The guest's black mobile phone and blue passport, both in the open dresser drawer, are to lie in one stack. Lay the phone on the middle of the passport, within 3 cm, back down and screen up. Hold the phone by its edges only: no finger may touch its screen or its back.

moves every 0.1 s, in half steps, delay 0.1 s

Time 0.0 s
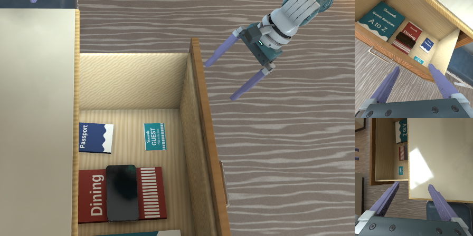C551 R450714500527591468404529503080e416679568 L541733464447584492439469573080e595704516

hold
L484494488496498496500
L460482473490498492500
L435482457484496486500
L419492445476492480500
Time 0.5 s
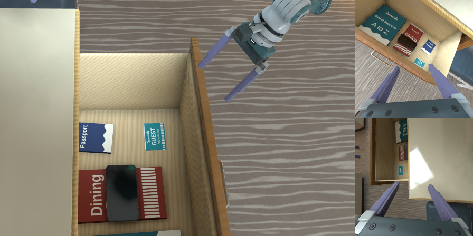C551 R450714500527591468404529503080e416679568 L534731459452586486437477574080e594702508

L417510445474484480500
L425524451478474486500e465488425
L433536455484466492500e447514441
L439542459486462494500e431536455
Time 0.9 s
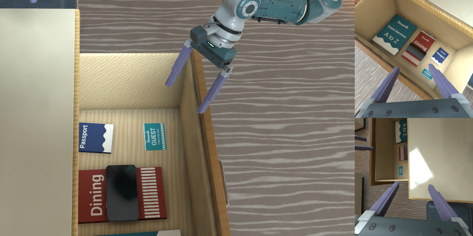C551 R450714500527591468404529503080e416679568 L519735448466588466424496564080e587699491

L441552463488460496500
L443558465490460498500
L445562471492462500500
L450562475494464500500e426532493
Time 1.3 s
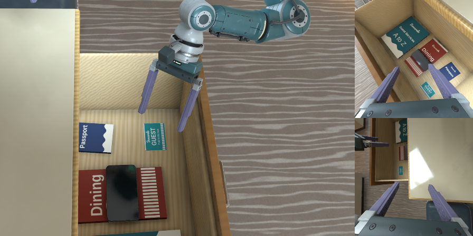C551 R450714500527591468404529503080e416679568 L508746441480586452409501541080e570710488

L454564481496464500500e441496465
L456568481496464500500e447468445
L462574481494464502500e439464447
L462584483494462502500e421472459
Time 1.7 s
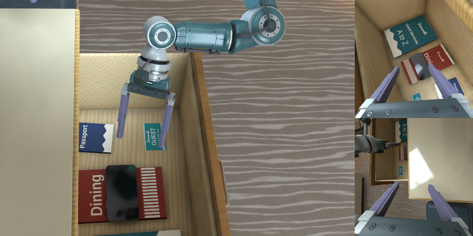C551 R450714500527591468404529503080e416679568 L500758437491584447402503520080e561708482

L462586485494464504500e408486480
L464576487492468504500e408494496
L472560492490476504500e422500509
L484538498494486502500e450502509
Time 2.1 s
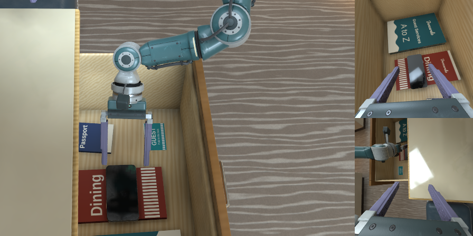C551 R450714500527591468404529503080e416679568 L492776433504580440400501494080e540705477

hold
hold
hold
R500504500 L500504500
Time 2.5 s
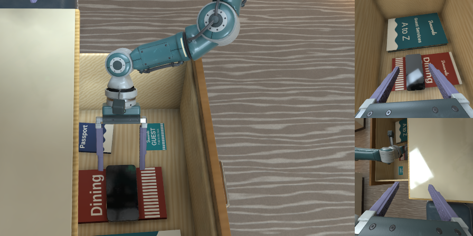C551 R450714500527591468404529503080e416679568 L491777434505580440400500492080e537705478

R500518500e500518500 L500518500e500518502
R500536500e500534500 L500536500e498536502
R500548500e500546500 L500548502e498546502
R500548500e500546502 L500550502e496546502
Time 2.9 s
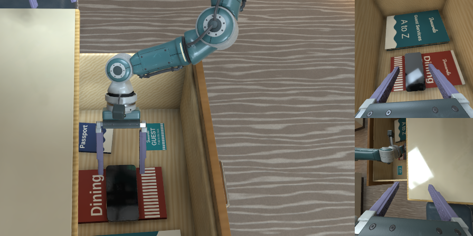C551 R450720500527591468404529503080e416685568 L491784434505580440400500492080e537711478

R500544500e500544500 L500544500e498544500
R500530500e500536498 L500532500e504538496
R500512500
hold
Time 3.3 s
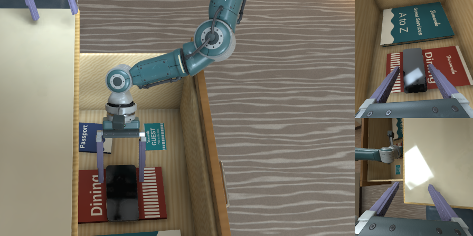C551 R450726500527591468404529503080e416692568 L491790434505580440400500492080e537718478

hold
hold
hold
L502516492498498500500
L504532484
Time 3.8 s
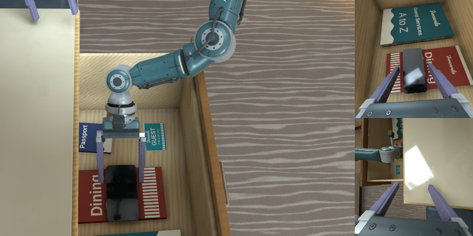C551 R450726500527591468404529503080e416692568 L491790434505580440400500492080e537718478

L504538484e476504508
L504534490498500500500e476500506
L500524494e480498504
L500516498e486500504
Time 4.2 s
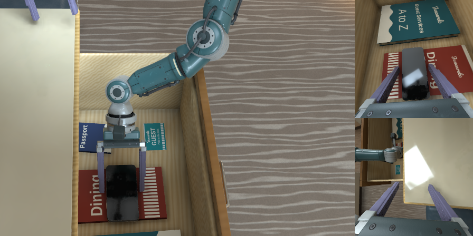C551 R450726500527591468404529503080e416692568 L492798431506579439400500491080e532719480

Le492498500
L500504500
hold
hold
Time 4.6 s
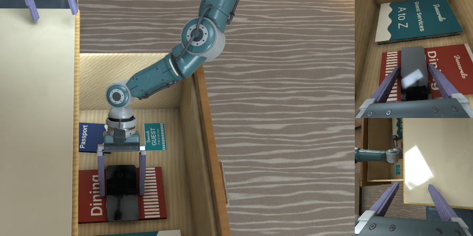C551 R450726500527591468404529503080e416692568 L492799430506579439400500491080e531718481

hold
L500500500500500500482
hold
hold
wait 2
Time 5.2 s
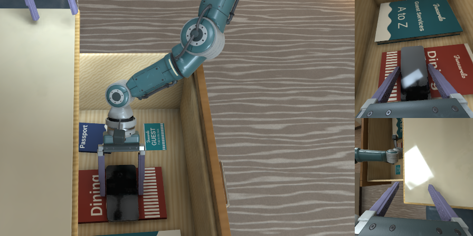C551 R450726500527591468404529503080e416692568 L492799431506579439400500491073e531718481

hold
L500496500
L500478500e508484482
L498460500500502500500e517470470
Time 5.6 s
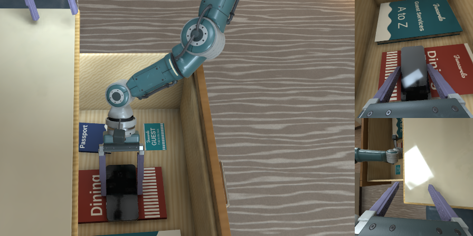C551 R450727500527591468404529503080e416692568 L492798431505579439400500491072e532717479

L498456500500514500500e527464462
L496462504500526500500e535464463
L496472508500534500500e539468469
L494476510502538500500
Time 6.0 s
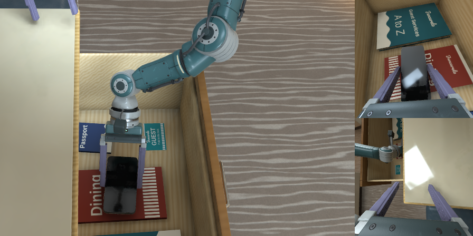C551 R450726500527591468404530503080e416692568 L491790432496579439400500506072e538710472

L490482510502540498500
L488484512502542498500
L488490514502540500500
L488490516502540500500
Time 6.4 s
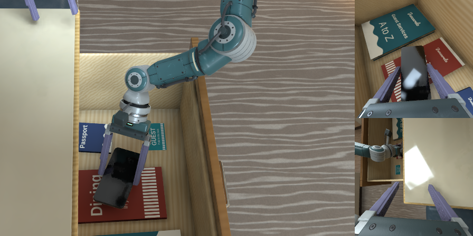C551 R450726500527591468404529503080e416692568 L489787434481580443405500531072e544707470

L486494518502540500500
L484496520502540500500
L484496522500540500500
L482496524500542500500
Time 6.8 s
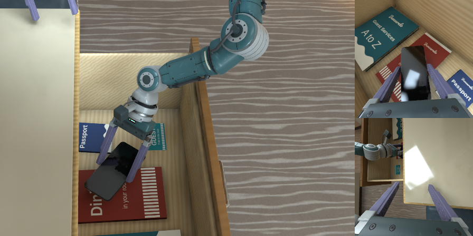C551 R450726500527591468404529503080e416692568 L486786439464580453420500560072e551703468

L482498526500540500500
L481500530500540502500
L481502532498540502500
L479504534498540502500e506504502
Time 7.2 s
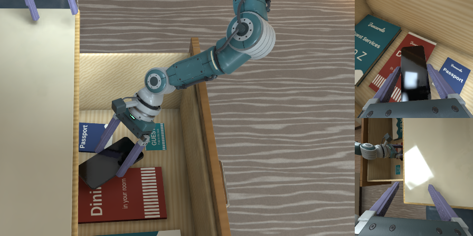C551 R450726500527591468404529503080e416692568 L483786444453580463438500578072e553702467

L477506538498540502500e504508504
L475506540500540502500e502510504
L473508544500540502500e494508502
L473508544500538502500e488508502
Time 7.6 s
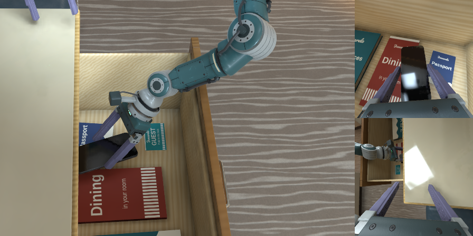C551 R450727500527591468404529503080e416692568 L478787452444579477462500593072e554703468

L475508542500532502500e480504500
L479508536500524500500e482504502
L484506526500514500500e488508502
L492504516
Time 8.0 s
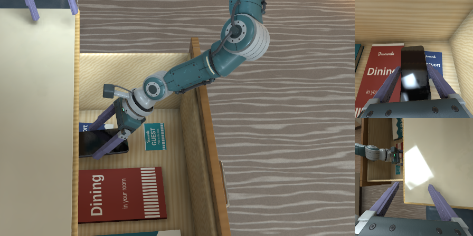C551 R450726500527591468404529503080e416692568 L473789460440579489483500598072e550704468

hold
L498500502
hold
hold
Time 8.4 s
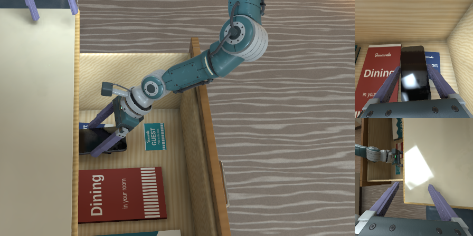C551 R450726500527591468404529503080e416692568 L472790461439579490483500599072e550706469

hold
L494502516500504500500
L485508532500510500500e494516508
L479514544498516500500e488522512
L481520542500520500500e480518510
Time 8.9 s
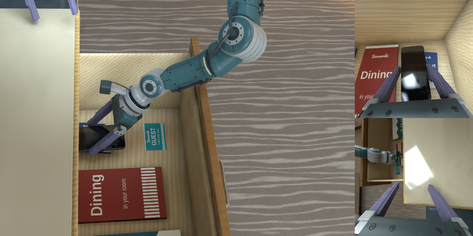C551 R450726500527591468404529503080e416692568 L470791466439579493488500599072e548708470

L485526532500518500500e476516510
L488530524500514502500e472514508
L494528516e480516510
L498524508e490518512
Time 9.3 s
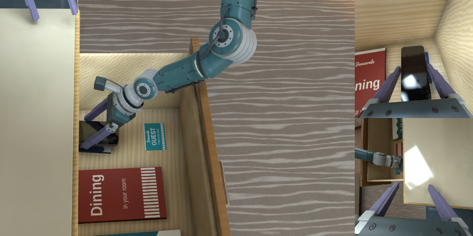C551 R450727500527591468404529503080e416692568 L467796471438579499499500600072e544711472

L500518502e496516510
L498510500e498510506
Le498504502
hold
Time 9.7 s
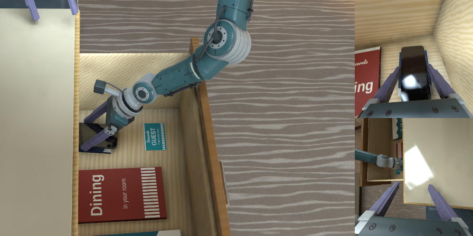C551 R450727500527591468404529503080e416692568 L467800473438579500499500600072e543713474

hold
hold
L500502500500502500510
hold
L500502500500500500500
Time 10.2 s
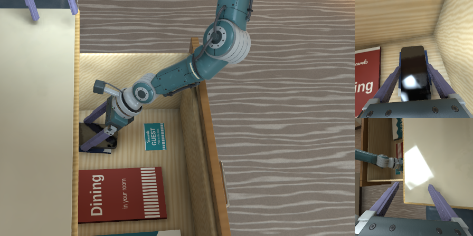C551 R450727500527591468404529503080e416692568 L467800473439579500500500600072e542713473

hold
hold
L502500498
L504494498
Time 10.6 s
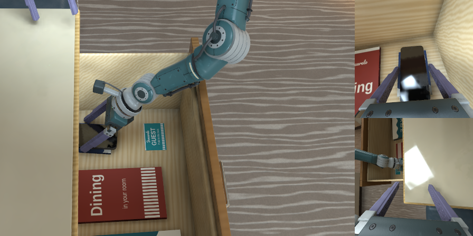C551 R450727500527591468404529503080e416692568 L466800473439579500500500600080e542713473

L510480500
L516460500
L522444500
L528430500
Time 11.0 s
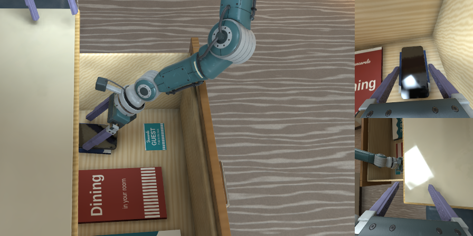C551 R450726500527591468404529503080e416692568 L468796473439579500500500600080e546711472

L536422501
L538418501
L538422501
L532434501
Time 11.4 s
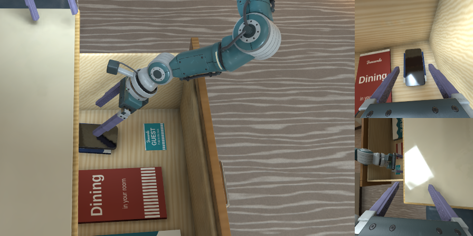C551 R450726500527591468404530503080e416692568 L475781472439579499499500600080e558702468

L526450502
L516468502
L510484502
L504494500
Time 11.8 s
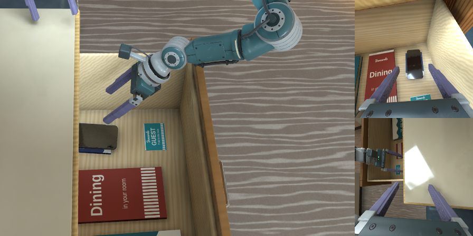C551 R450727500527591468404530503080e416692568 L481770473438579500500500600080e566695467

hold
hold
hold
hold
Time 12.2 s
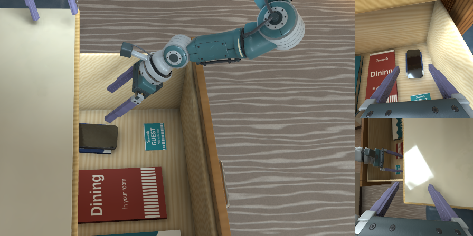C551 R450726500527591468404529503080e416692568 L481769473439579500500500600080e566694468

hold
hold
hold
hold
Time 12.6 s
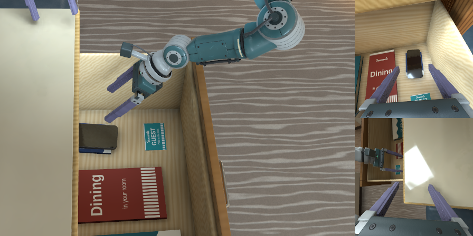C551 R450726500527591468404529503080e416692568 L481769473438579500500500600080e566694468

hold
hold
hold
hold
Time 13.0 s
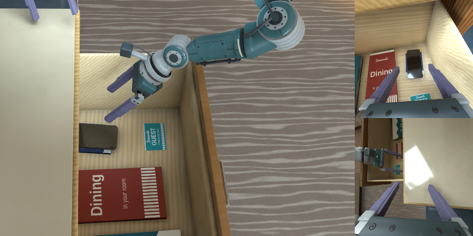C551 R450726500527591468404529503080e416692568 L481769473438579500500500600080e566694468

done
